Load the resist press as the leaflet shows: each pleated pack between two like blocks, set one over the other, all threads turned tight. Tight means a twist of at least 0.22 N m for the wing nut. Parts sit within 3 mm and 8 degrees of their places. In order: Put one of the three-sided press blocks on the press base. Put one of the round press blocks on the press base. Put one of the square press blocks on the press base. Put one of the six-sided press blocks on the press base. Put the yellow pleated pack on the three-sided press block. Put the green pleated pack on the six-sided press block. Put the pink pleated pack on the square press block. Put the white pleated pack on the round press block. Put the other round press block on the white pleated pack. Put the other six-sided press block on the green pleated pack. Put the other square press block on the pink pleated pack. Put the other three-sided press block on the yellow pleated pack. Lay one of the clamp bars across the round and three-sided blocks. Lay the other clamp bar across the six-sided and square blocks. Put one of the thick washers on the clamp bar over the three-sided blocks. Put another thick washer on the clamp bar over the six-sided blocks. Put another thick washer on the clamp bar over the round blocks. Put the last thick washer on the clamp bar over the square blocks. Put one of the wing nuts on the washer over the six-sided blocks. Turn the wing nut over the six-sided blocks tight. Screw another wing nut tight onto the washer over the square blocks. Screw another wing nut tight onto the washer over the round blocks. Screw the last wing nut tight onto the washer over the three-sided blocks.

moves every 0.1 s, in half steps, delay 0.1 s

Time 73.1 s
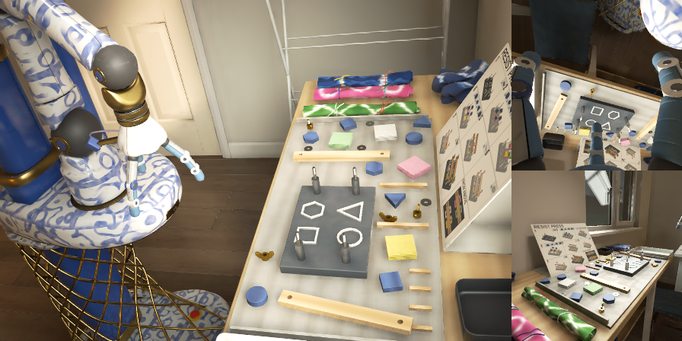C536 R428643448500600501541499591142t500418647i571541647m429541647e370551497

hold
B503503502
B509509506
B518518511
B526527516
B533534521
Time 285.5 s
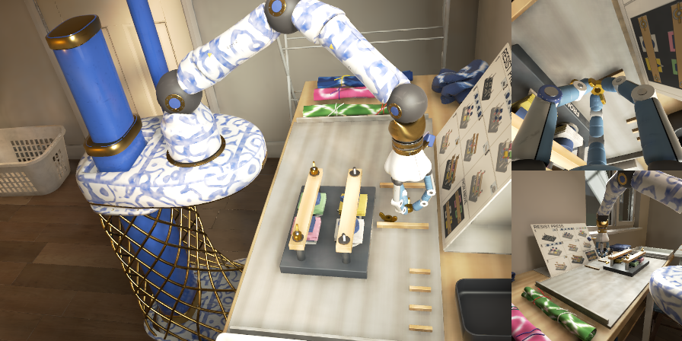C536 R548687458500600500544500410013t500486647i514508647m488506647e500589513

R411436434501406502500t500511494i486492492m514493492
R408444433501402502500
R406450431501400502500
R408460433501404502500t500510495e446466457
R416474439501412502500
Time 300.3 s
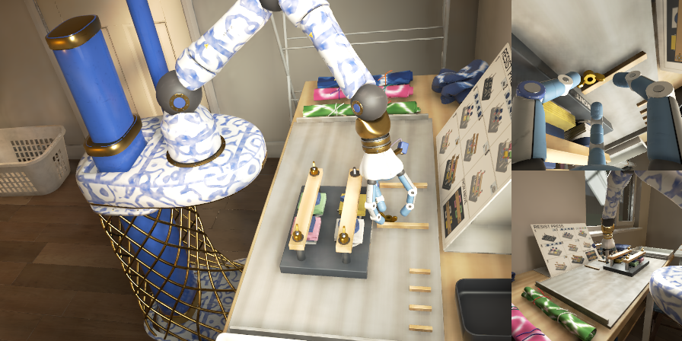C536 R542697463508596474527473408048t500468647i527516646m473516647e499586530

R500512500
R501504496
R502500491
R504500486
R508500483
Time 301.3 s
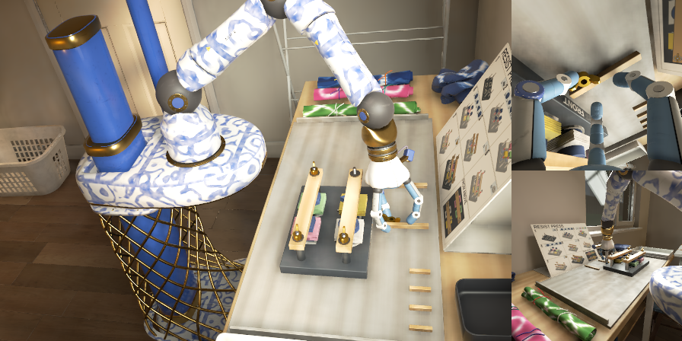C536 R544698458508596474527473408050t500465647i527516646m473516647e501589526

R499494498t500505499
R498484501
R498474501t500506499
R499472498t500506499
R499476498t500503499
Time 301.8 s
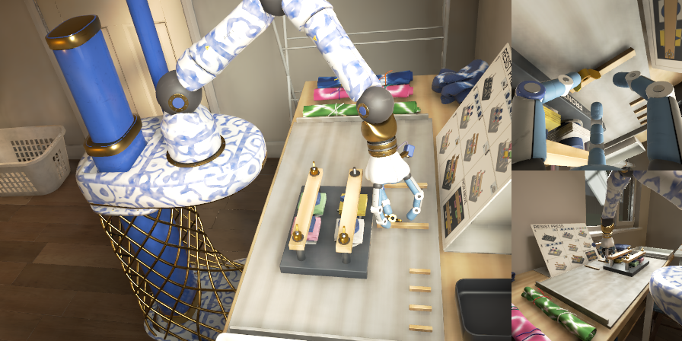C536 R544693458508596474527473408046t500470646i527516646m473516647e499586527

Rt500499500
Rt500497500
hold
R500498500
hold
R506500498
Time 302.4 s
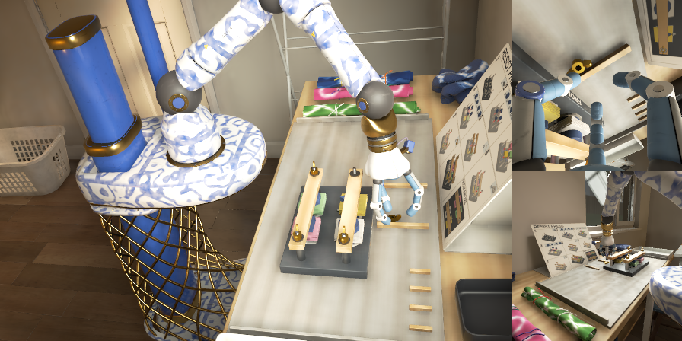C536 R544692458508596474527473408047t500468646i527516646m473516647e498585528

R511504495
R509506495
R503508497
R500514500
R500520500
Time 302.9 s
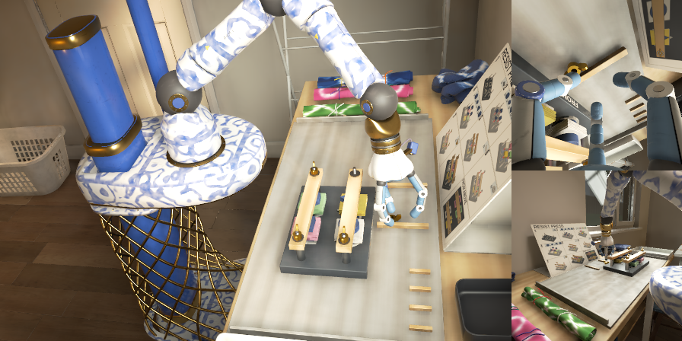C536 R546693457508596474527473408047t500468646i527516646m473516647e500587527

R500518500
R500512500
R505506503
R509506504t500499501
R515506508t500498502
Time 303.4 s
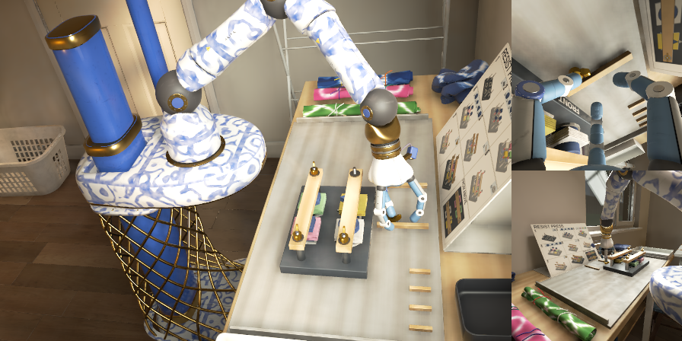C536 R546696458508596474527473408046t500470645i527516646m473516647e501589526

R520506511t500497502
R522504512t500495503
R522504512t500494503
R520504513t500495502
R518502512t500499500
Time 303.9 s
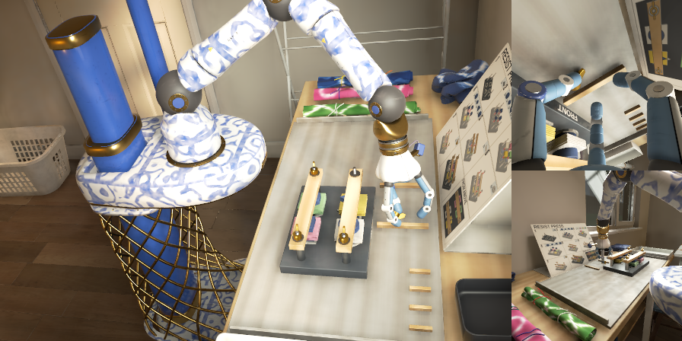C536 R551697461508596474527473408048t500467648i527516646m473516647e502592529

R515498508t500501499
R507498504t500502499
R503496503
R501492502t500501499
R500482500e498496509
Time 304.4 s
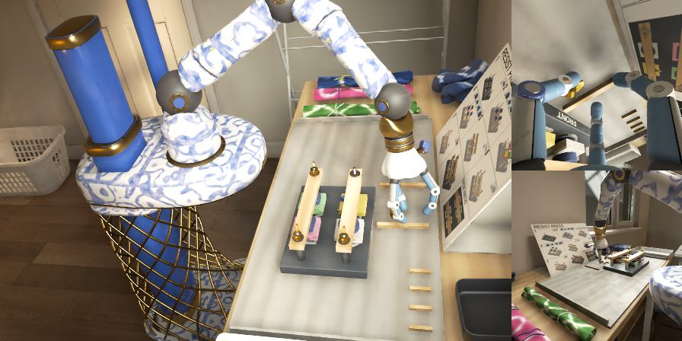C536 R554696463508596474527473408048t500468647i527516646m473516647e503592530

R499474498
R500474500
R500478500
R500486500
hold
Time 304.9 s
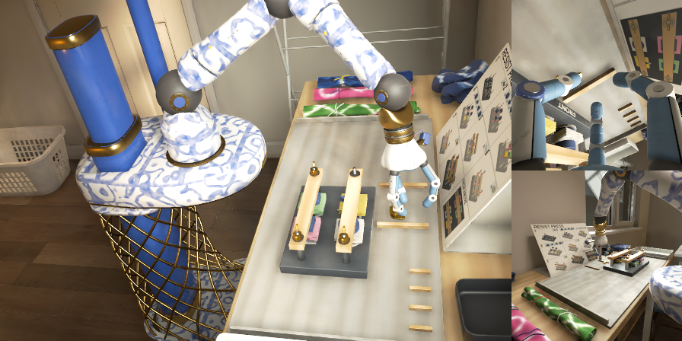C536 R554690463508596474527473408047t500468646i527516646m473516647e501590531

hold
hold
R502498508502462501500
R502496516505422503500
R503494518505404505500
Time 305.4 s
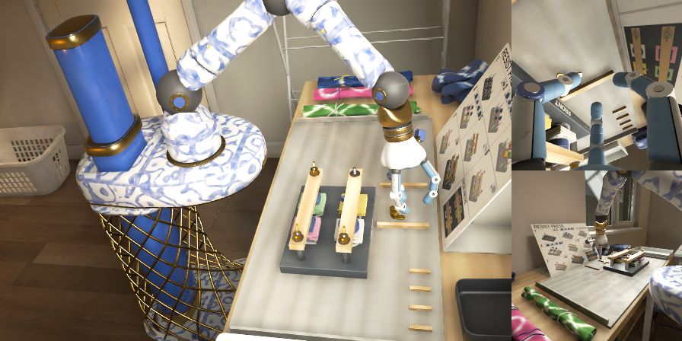C536 R554690465514597478552474419047t500468646i527516646m473516647e498585526

R505496519506402507500
R507498519506400507500
R505498519504398507500
R505500519502398508500e488500451
R508502521501400510500
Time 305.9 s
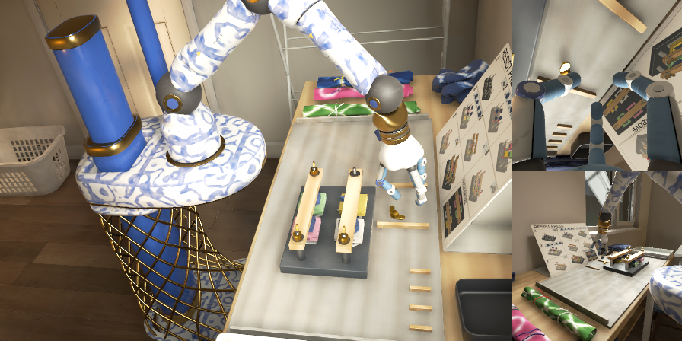C536 R556689471519598498598481494047t500468646i527516646m473516647e491580510

R508504521500402508500
R507504517500412506500
R503502510499446504500
hold
hold
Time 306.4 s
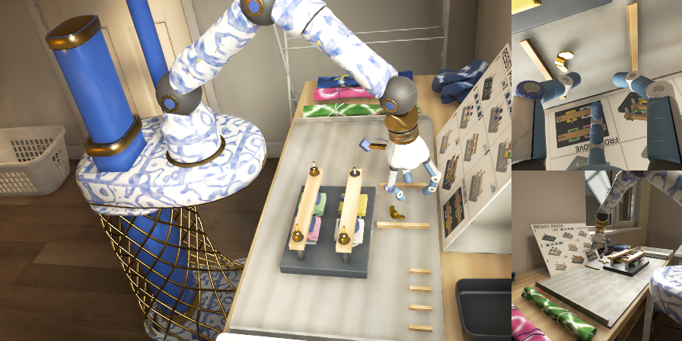C536 R557690475512599507584486552047t500468646i527516646m473516647e492582504

hold
R500510500
R502520499500500500500
R502526499
R500524500
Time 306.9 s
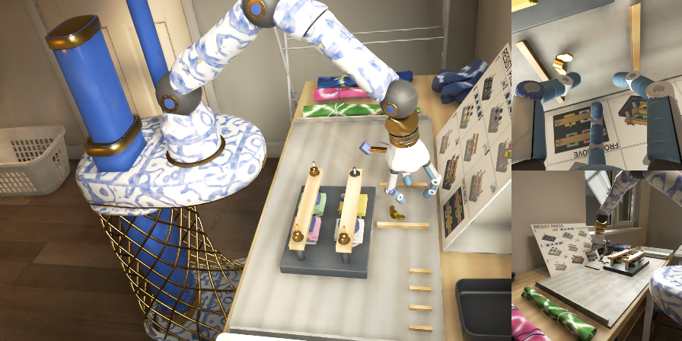C536 R558694475512599507584486552047t500468646i527516646m473516647e493584503

R500518500
R499512498
R495506497
R490502494
R487498489
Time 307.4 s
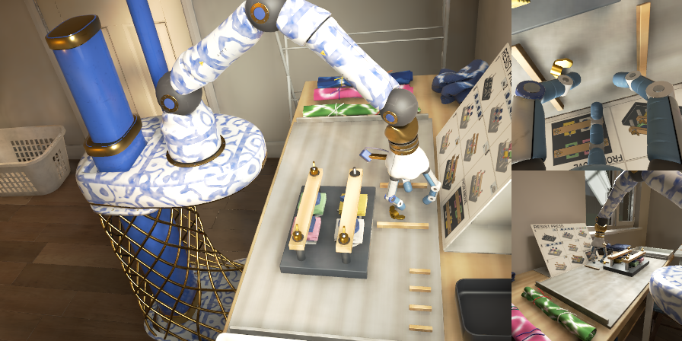C536 R557697474512599507584486552047t500468646i527516646m473516647e494585502

R482498488
R482498488
R482500487
R479502485
R482500487
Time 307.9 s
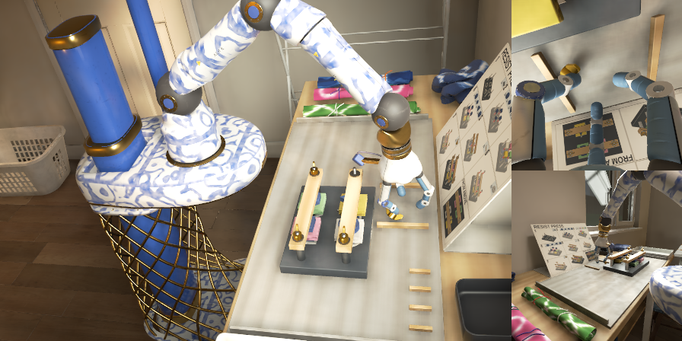C536 R552697470512599507584486552047t500469646i527516646m473516647e491583500

R487500491
R493500496t500499501
R498496499
R502492501t500498501
R502484501
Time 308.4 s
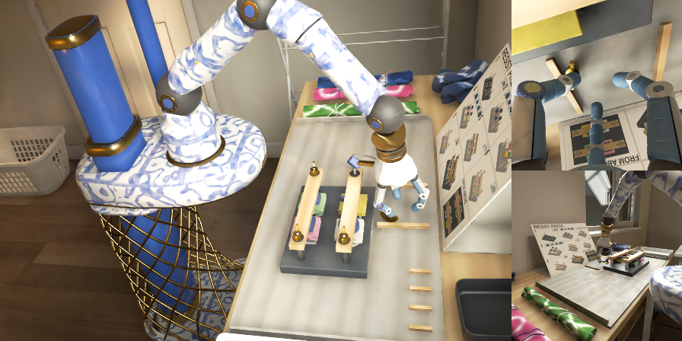C536 R550696469512599507584486552048t500468647i527516646m473516647e490582500

R502474501
R501472502
R501478502
R500486500
hold
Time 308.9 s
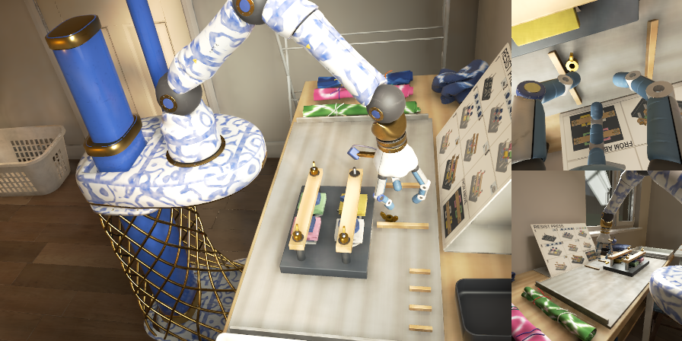C536 R550690470512599507584486552048t500468647i527516646m473516647e488580501

hold
hold
R486504502499492502500
R474506503499484502500
R468506503499482502500
R470508502497484505500
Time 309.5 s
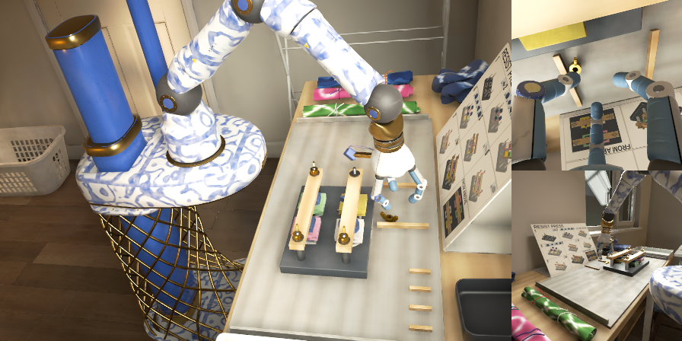C536 R547691470510599507580488558048t500468647i527516646m473516647e486578501

R482518501499490502500
R494528502
R498530501
R500526500e515514502
R500520500e513512502
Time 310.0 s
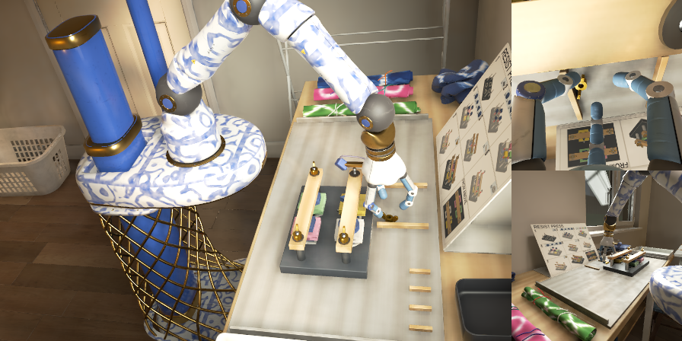C536 R543697470508599507577489563048t500468647i527516646m473516647e488580500

R502512499e506508500
R504506499e504506499
R510502497e506506498
R515500496t500501500e508510498
R521500494e510512497
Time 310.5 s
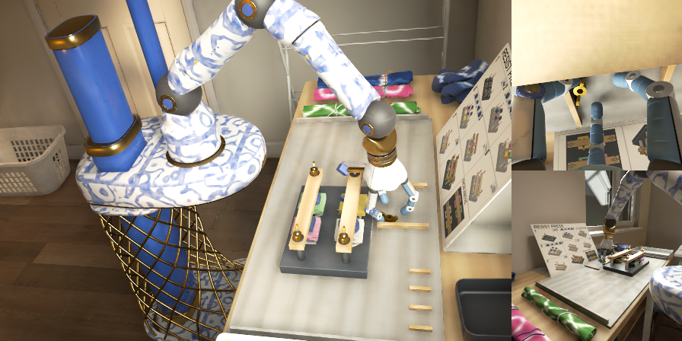C536 R545699470508599507577489563048t500467647i527516646m473516647e490583500

R523500493t500501499
R525500493
R521500494
R518500497
R510500499
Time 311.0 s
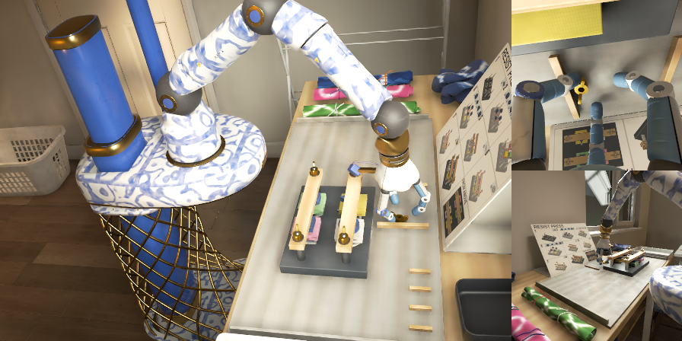C536 R551699468508599507577489563047t500468646i527516646m473516647e493586499

hold
hold
hold
hold
hold
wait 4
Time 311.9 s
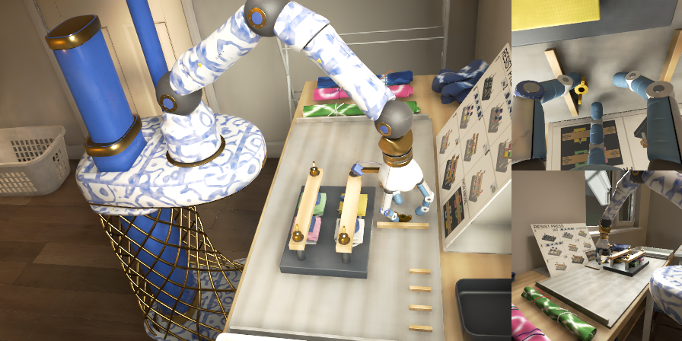C536 R551700468508599507577489563047t500468646i527516646m473516647e493586499

R507498502498488501500
R512498505498476501500
R515500508501470502500
R514500506500470500500
R508500500500472500500
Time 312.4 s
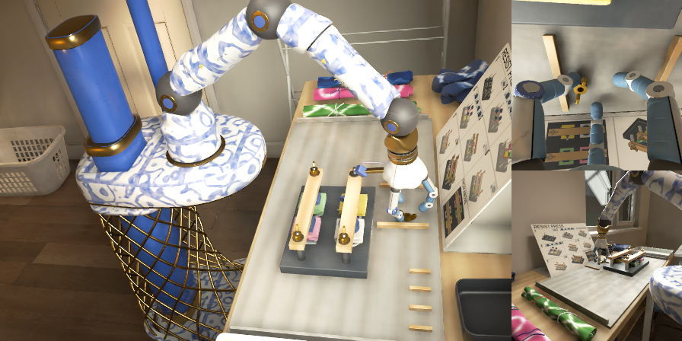C536 R554699470507599508563490577047t500468646i527516646m473516647e494588498

R499500496500476500500
R496500495500478500500
R501498498500480500500
R504500501500482500500
R505500503500482500500
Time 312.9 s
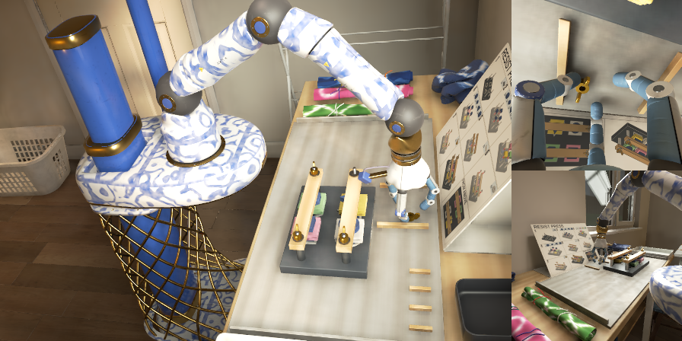C536 R555699469505599509546490588047t500468646i527516646m473516647e494590496

R506500507500484500500
R509500510500486500500
R513500511500488500500
R513500511500492500500
R506496507500496500500
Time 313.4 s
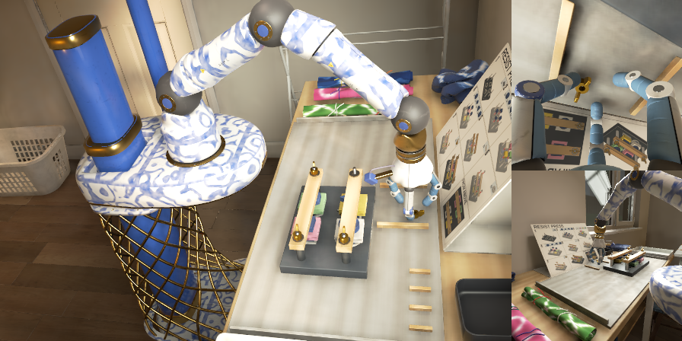C536 R557700471504599510534490593047t500468646i527516646m473516647e495591496

R498490501500498500500t500500501
R495482497
R497476497
R499474498
R500476500
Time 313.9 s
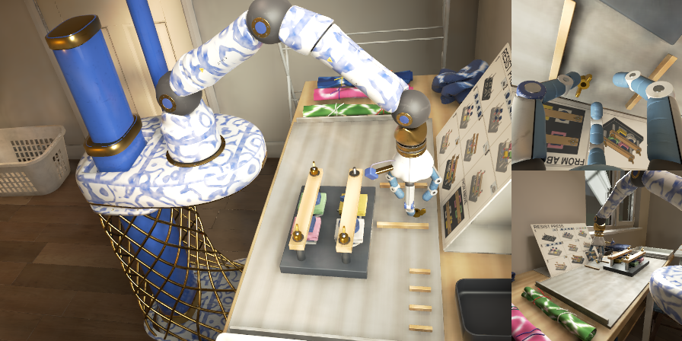C536 R557695471504599510534490594047t500468647i527516646m473516647e493588496

R500486500
hold
R500500500
hold
R500498500t500504500i498498501m503498500
R502494493496504501500t500506500i496497501m505497500
R504490486491508505500t500506500i496497500
